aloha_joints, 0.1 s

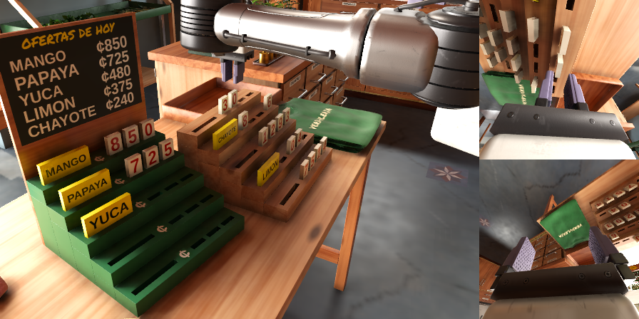R joints 122 63 -96 129 -65 98 -113, 359 -269 429, 0 0 -100, 0 100 0, 94. L joints 91 23 -96 72 93 -84 -17, 633 122 243, 1 0 -100, 92 39 0, 22. Torso joints 462. Camera -179 747 573, 68 -54 -49, -62 -78 1
[1.592, 0.393, -1.683, 1.262, 1.617, -1.475, -0.299, 0.23, 2.128, 1.099, -1.676, 2.256, -1.126, 1.713, -1.966, 1.00, 0.462]

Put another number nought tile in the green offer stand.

[1.550, 0.393, -1.691, 1.261, 1.584, -1.437, -0.296, 0.23, 2.128, 1.098, -1.676, 2.255, -1.126, 1.713, -1.967, 1.00, 0.462]
